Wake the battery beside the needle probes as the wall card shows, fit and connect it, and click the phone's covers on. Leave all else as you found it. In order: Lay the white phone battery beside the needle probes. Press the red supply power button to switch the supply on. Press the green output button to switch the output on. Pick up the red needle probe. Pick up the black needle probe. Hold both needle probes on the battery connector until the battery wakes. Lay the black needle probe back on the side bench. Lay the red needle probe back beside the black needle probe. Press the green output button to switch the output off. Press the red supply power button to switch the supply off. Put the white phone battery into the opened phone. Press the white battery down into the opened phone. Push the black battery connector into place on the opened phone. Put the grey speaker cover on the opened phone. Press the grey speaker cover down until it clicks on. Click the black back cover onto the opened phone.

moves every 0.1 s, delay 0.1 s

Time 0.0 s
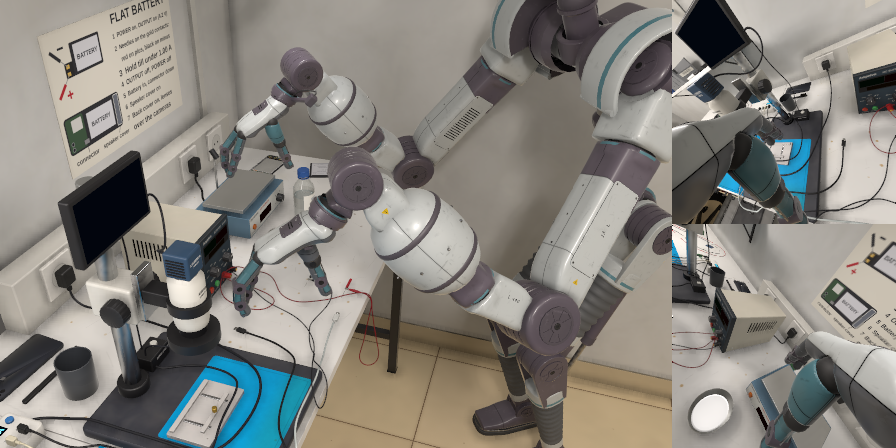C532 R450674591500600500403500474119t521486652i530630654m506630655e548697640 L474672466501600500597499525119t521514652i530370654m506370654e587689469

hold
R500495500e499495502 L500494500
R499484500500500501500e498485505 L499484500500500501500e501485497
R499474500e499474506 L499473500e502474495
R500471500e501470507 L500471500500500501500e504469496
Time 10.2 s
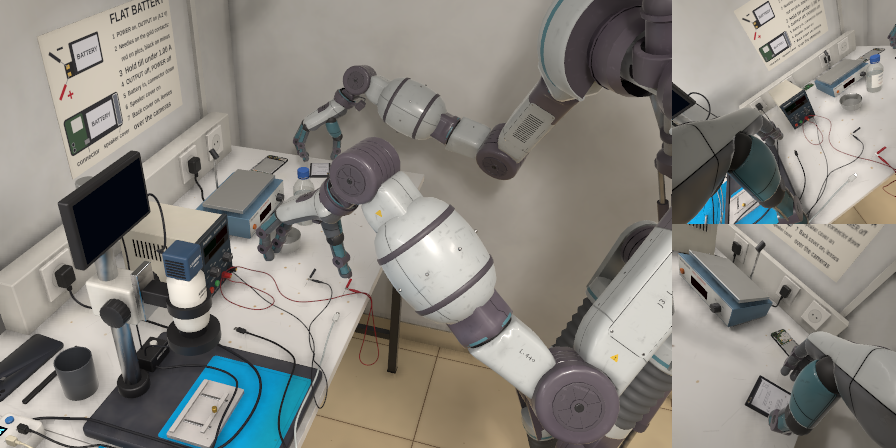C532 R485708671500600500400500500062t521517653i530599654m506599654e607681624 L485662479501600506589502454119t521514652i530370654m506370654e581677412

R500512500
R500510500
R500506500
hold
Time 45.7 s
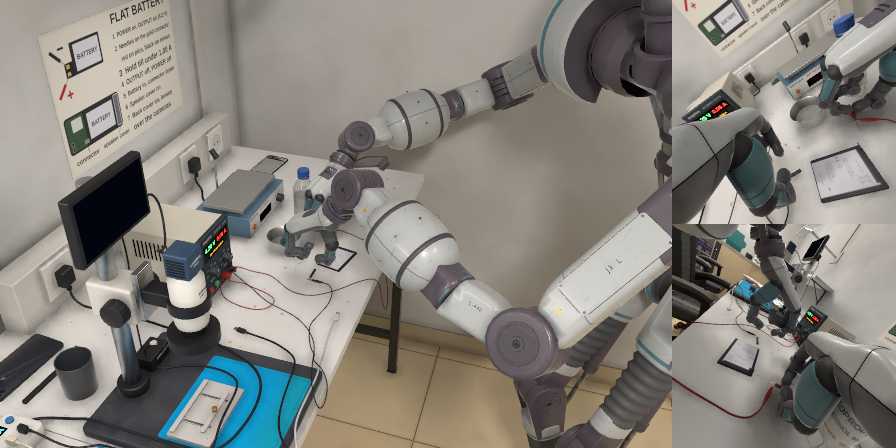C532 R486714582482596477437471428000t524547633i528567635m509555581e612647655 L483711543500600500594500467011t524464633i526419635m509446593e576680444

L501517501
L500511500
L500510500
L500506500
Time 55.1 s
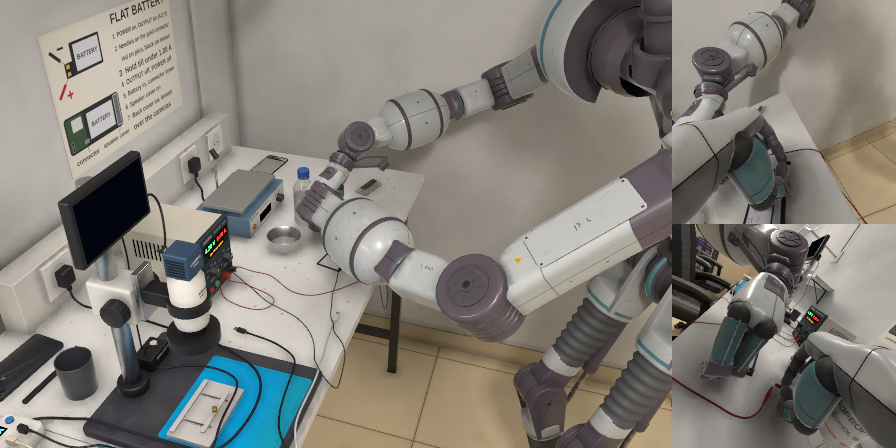C532 R486714582482596477437471428000t524547633i528567635m509555581e612647655 L513716569519597514472519406000t524454634i528434635m509445581e554659445

hold
hold
hold
hold
R500501497 L500501498e498497496
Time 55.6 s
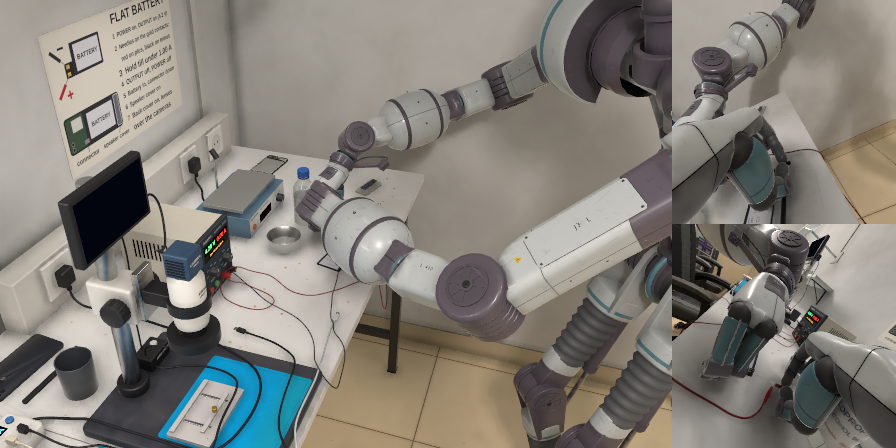C532 R486714582482596477437471428000t524547633i528567635m509555581e612647655 L513715569519597514472519406000t524454634i528434635m509445581e554659445

R500503494 L499501497e496495494
R499503493 L498501496e495493493
R498502495 L499501497e496493495
L499500498e498495496
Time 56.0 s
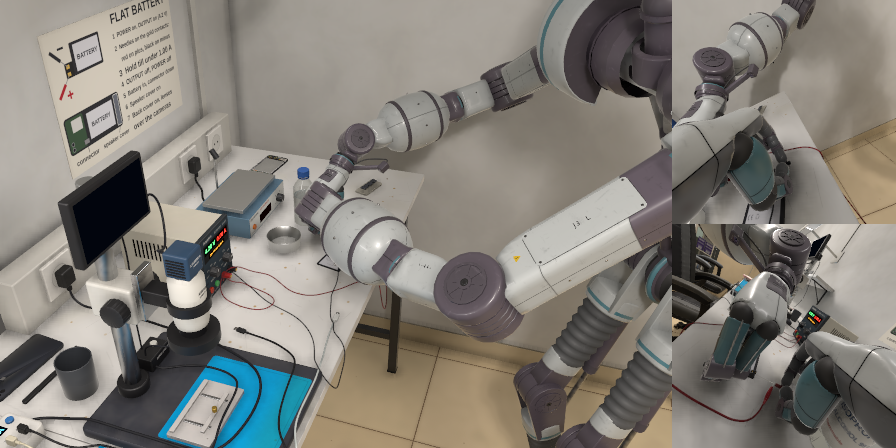C532 R485715580482596477437471428000t524547633i528567635m509555581e611648655 L513716568519597514472519406000t524454634i528434635m509445581e552657444

hold
hold
hold
hold
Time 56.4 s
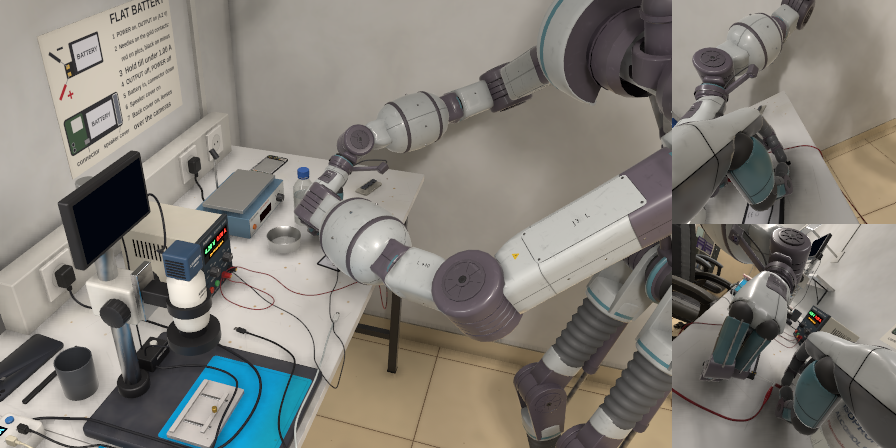C532 R485715579482596477437471428000t524547633i528567635m509555581e611648655 L512716567519597514472519406000t524454634i528434635m509445581e551656443

hold
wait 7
R500500499 Lt501495498i500502499e498496498
hold
L499500499
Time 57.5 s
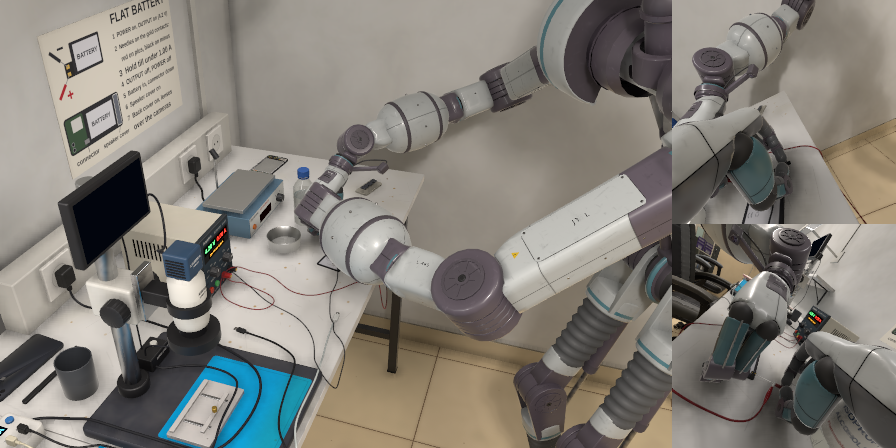C532 R485715579482596477437471428000t524547633i528567635m509555581e611648655 L512716567519597514472519406000t524454634i528434635m509445581e551656443

R500500500
hold
hold
hold
hold
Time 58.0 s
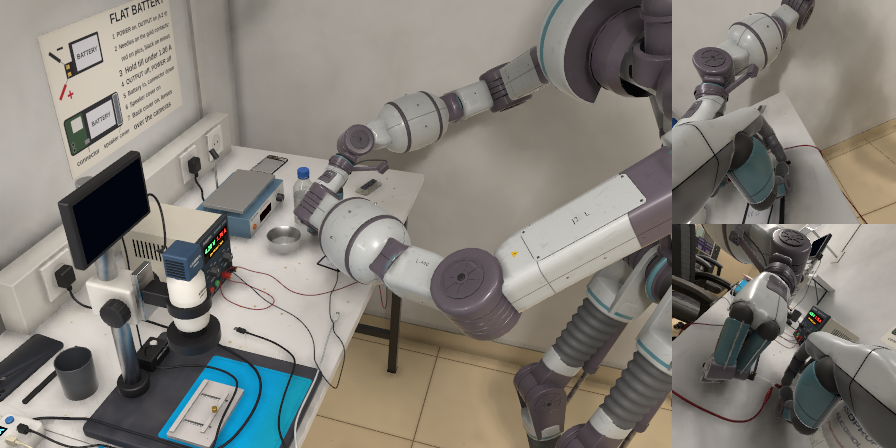C532 R485715579482596477438471428000t524547633i528567635m509555581e611648655 L512716567519597514472519406000t524453634i528433635m509445581e551655443

hold
hold
hold
hold
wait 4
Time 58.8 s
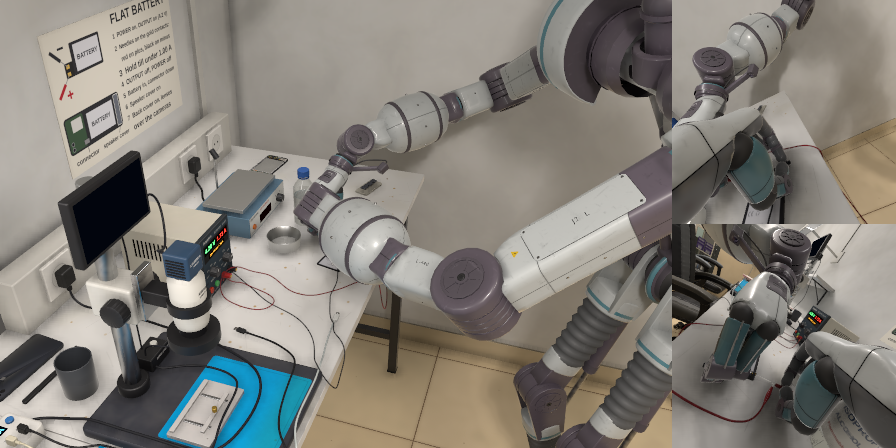C532 R485715579482596477438471428000t524547633i528567635m509555581e611648655 L512716567519597514472519406000t524453634i528433635m509445581e551655443

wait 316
Lt500496497i501504498
hold
hold
hold
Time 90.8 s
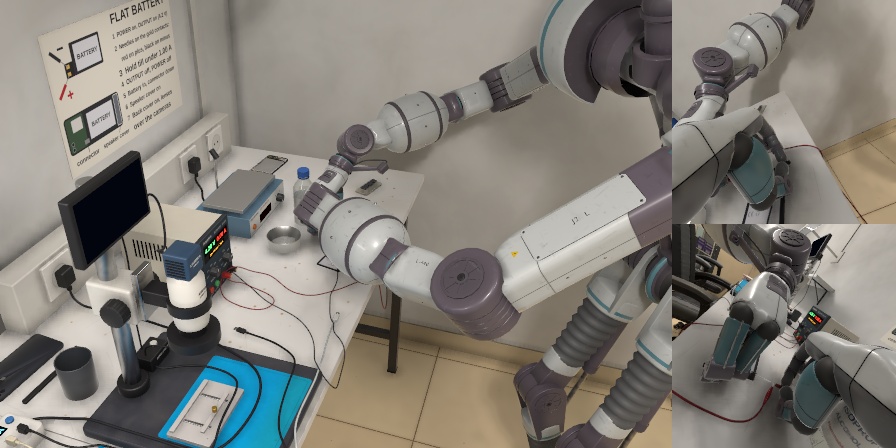C532 R485715579482596477438471428000t524547633i528567635m509555581e611648655 L512716567519597514472519406000t524453633i528433635m509445581e551655443

hold
hold
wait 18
R500499500
L501500500
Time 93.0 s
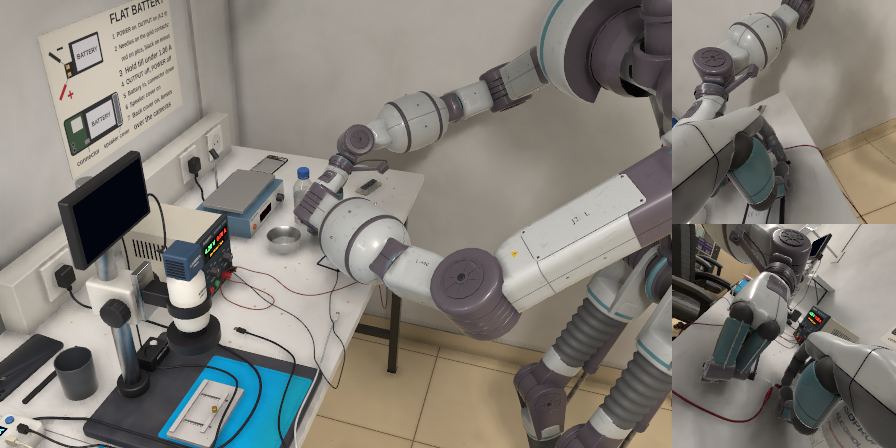C532 R485715579482596477437471428000t524547633i528567635m509555581e611648655 L512716567519597514472519406000t524453633i528433635m509445581e551655443

hold
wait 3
R500500499
hold
Lt500497499
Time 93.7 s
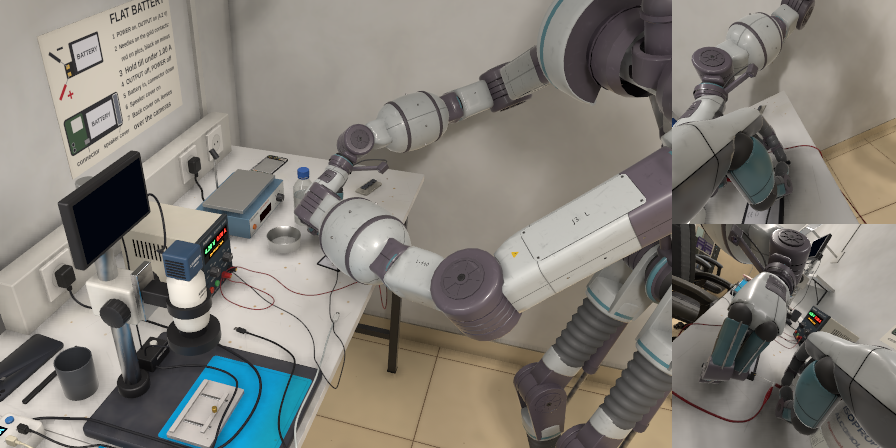C532 R485715579482596477437471428000t524547633i528567635m509555581e611648655 L513716567519597514472519406000t524453633i528433635m509445581e551655443

hold
hold
hold
hold
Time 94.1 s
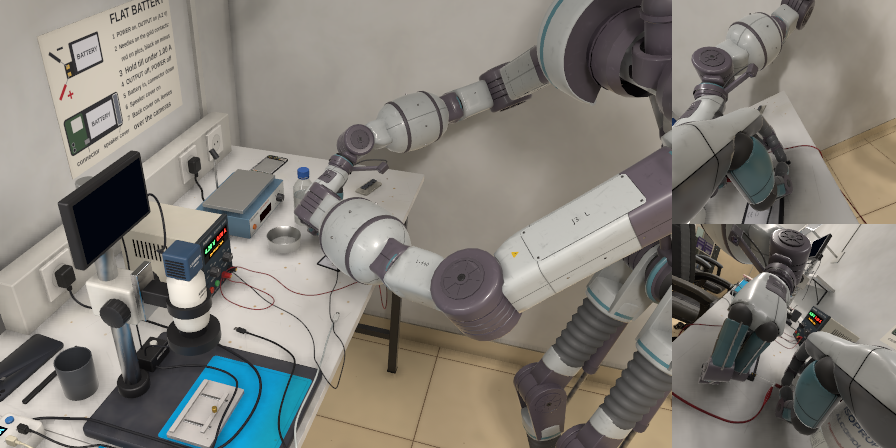C532 R485715579482596477438471428000t524547633i528567635m509555581e611648655 L513716567519597514472519406000t524453633i528433635m509445581e551655443

R500501501
hold
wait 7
R500499499
hold
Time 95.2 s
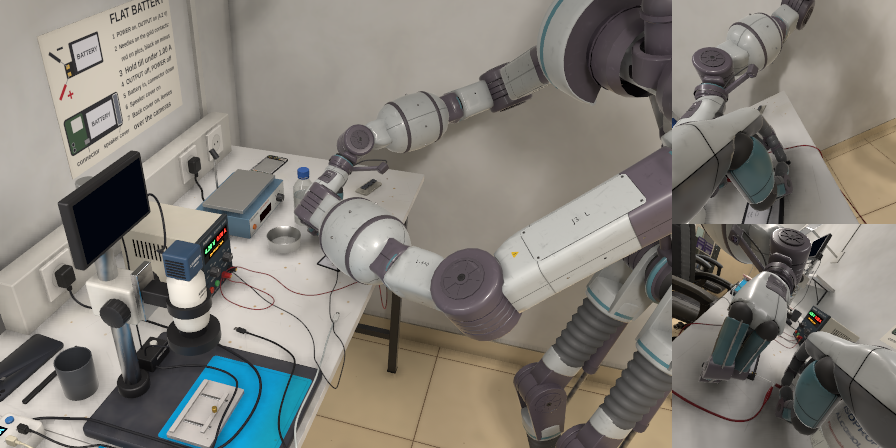C532 R485715579482596477437471428000t524547633i528567635m509555581e611648655 L513716567519597514472519406000t524453633i528433635m509445581e551655443

hold
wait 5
R500501500
hold
hold
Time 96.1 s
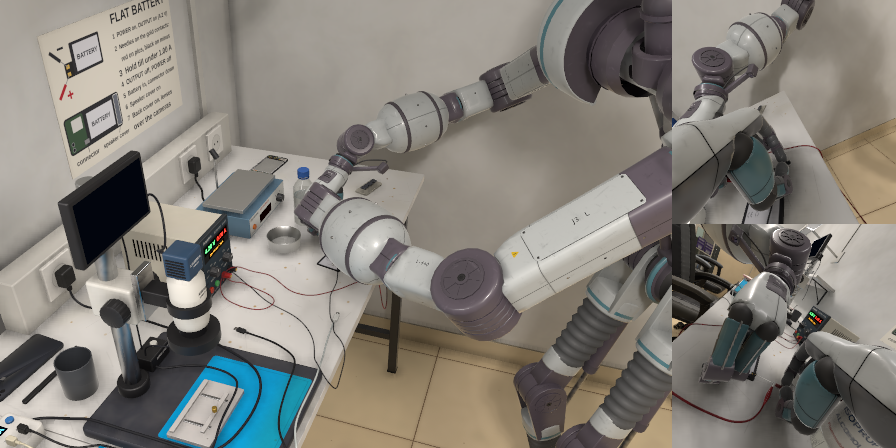C532 R485715579482596477438471428000t524547633i528567635m509555581e611648655 L513716567519597514472519406000t524453633i528433635m509445581e551655443

Rt501503499
hold
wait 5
L500500499
Le498497498
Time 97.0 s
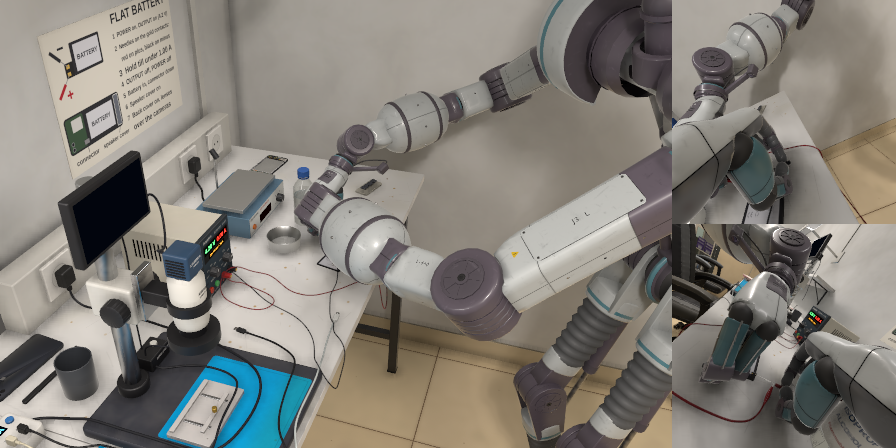C532 R485715579482596477438471428000t524547633i528567635m509555581e611648655 L513716567519597514472519406000t524453633i528433635m509445581e551655443

hold
hold
hold
hold
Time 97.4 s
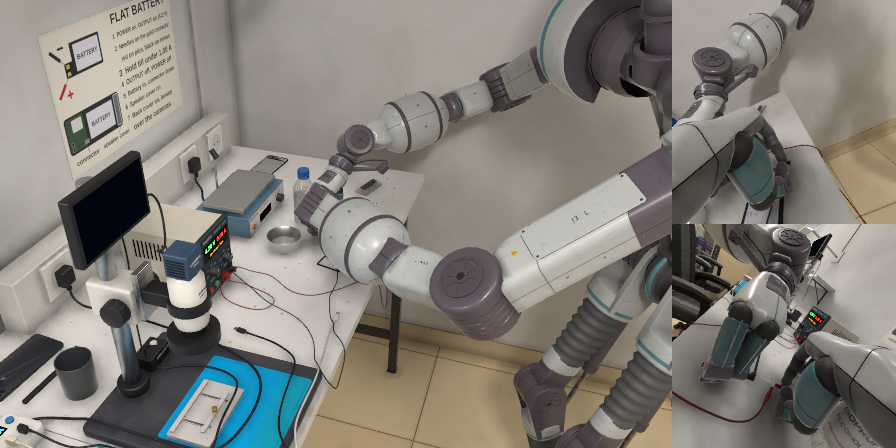C532 R485715579482596477438471428000t524547633i528567635m509555581e611648655 L513716567519597514472519406000t524453633i528433635m509445581e550654442

hold
hold
L499500500
R499500501
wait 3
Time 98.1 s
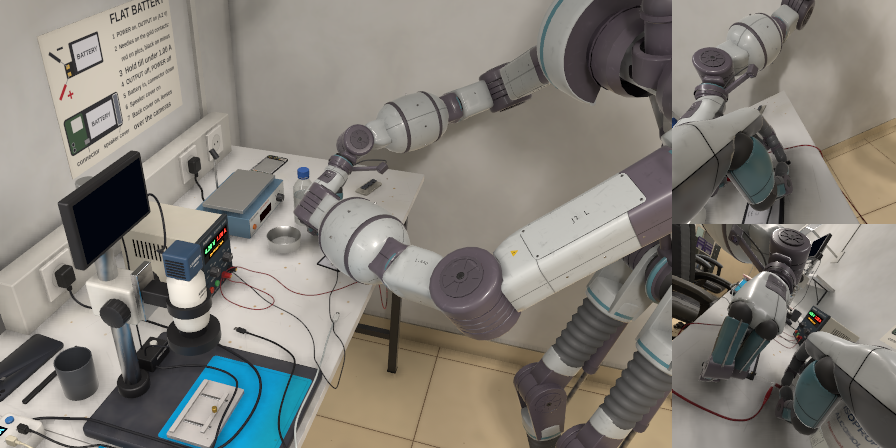C532 R485715579482596477438471428000t524547633i528567635m509555581e611648655 L512716567519597514472519406000t524453633i528433635m509445581e550654442

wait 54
L501499500
R501499502 L506494501
R501497504 L510488500500499501500
R501493503 L511477497500498501500
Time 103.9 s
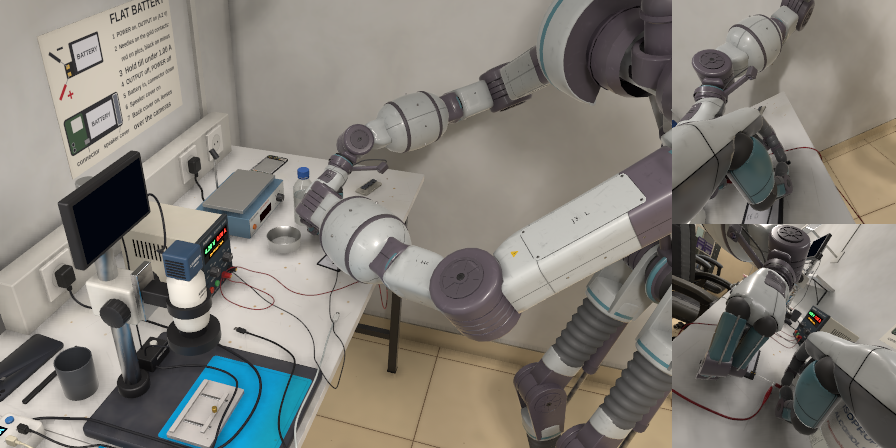C532 R485715579482596477438471428000t524547633i528567635m509555581e611648655 L514714567519597514472519406000t524453633i528434635m509445581e550654442

R502491500 L508471493500496500500
R502494499 L498479490499491500500
L489492489498485500500t501497499e499492478
L483499489497481500500
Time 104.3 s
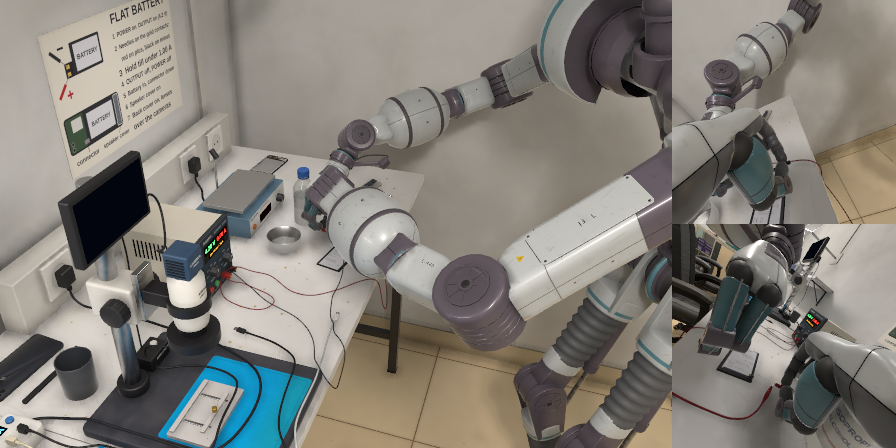C532 R486712580482596477437471428000t525547633i528567635m509555581e611646656 L515705564516598514481517403000t524453633i528434635m509445581e550652433

L483500489497480500500
L484501488498481501500
L484499488498481502500
L484499488497481502500
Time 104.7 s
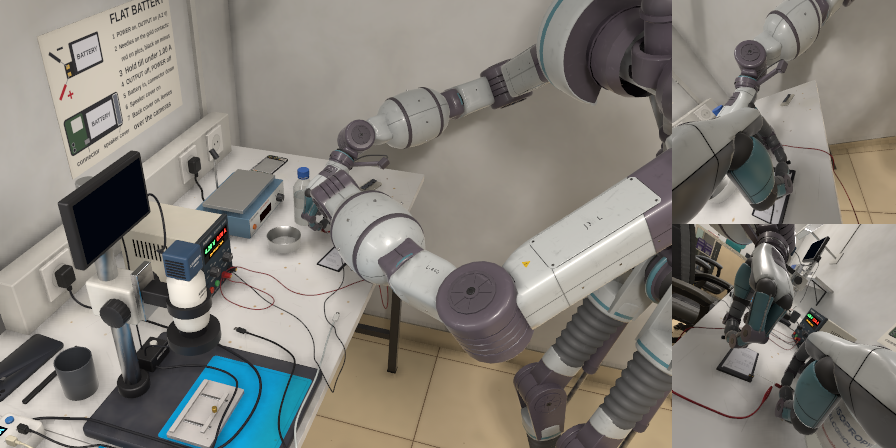C532 R485712580482596477437471428000t525547633i528567635m509555581e611646656 L507706559512598514509513401000t524453634i528434635m509445581e550649425

L484500488497481501500
L484500489497481501500
L484500489497480501500
L484500489497480502500
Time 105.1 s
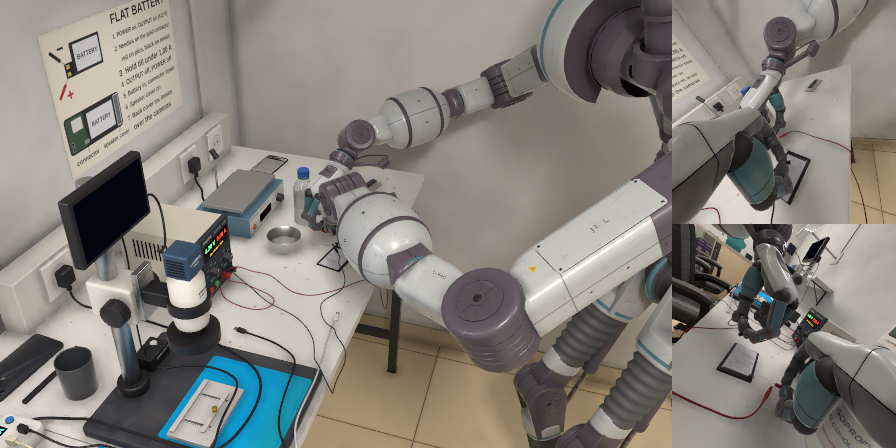C532 R485712580482596477437471428000t525547633i528567635m509555581e611646656 L500705554507599512536509407000t524453634i528434635m509445581e551648420

L485501489497481502500
L484500489497481502500e504506499
L484500489497481501500
L485501490496481501500
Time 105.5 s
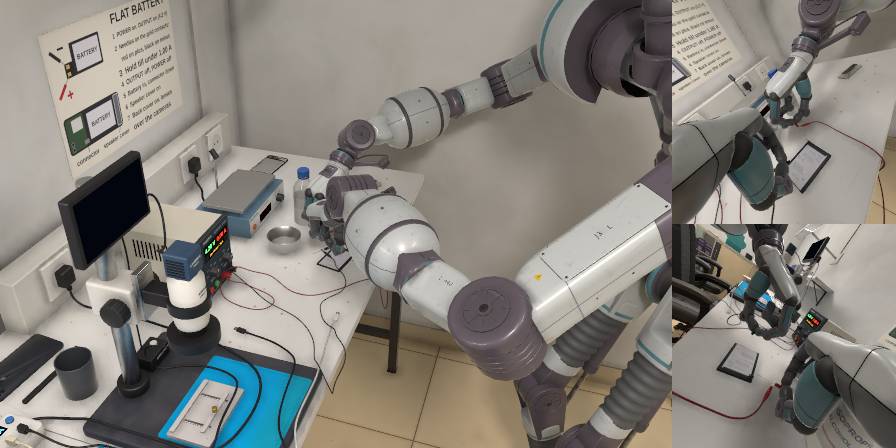C532 R486712580482596477437471428000t525547633i528567635m509555581e611646656 L493705550502600510561506421000t524453634i528434635m509445581e553650418

L486504490496480501500
L486507491496480501500
L488511493496481501500
L491515495496481500500
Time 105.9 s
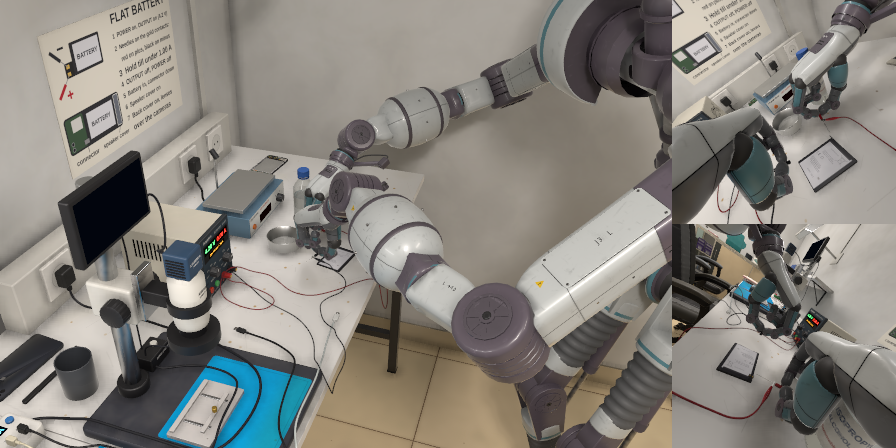C532 R486712580482596477437471428000t525547633i528567635m509555581e611646656 L487707545500600505581503442000t524453634i528434635m509445581e555655420

L492517495496481499500e505512517
L494518496497484499500e504510515
L496517497498489500500e504508512
L499518499498494500500
